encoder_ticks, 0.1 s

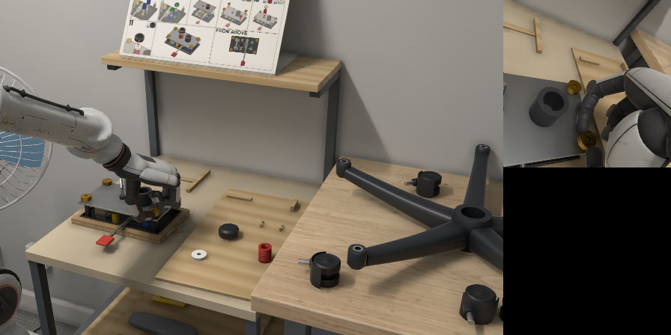R joints 0 -14 134 -49 36 51, 522 -53 56, 4 -1 -100, 86 -52 4, 0, tips 11 50 154, 39 80 156, 9 63 103, -14 59 91, -31 57 82. Torso joints 342. Base. Camera -494 -786 785, 81 39 -44, 43 -90 1
2046,1889,3576,1496,2453,2634,0,11,50,154,39,80,156,9,63,103,-14,59,91,-31,57,82,342,0,0,2048

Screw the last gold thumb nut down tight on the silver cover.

2046,1889,3575,1496,2453,2634,0,16,52,153,35,78,154,9,63,103,-14,59,91,-30,57,82,342,0,0,2048
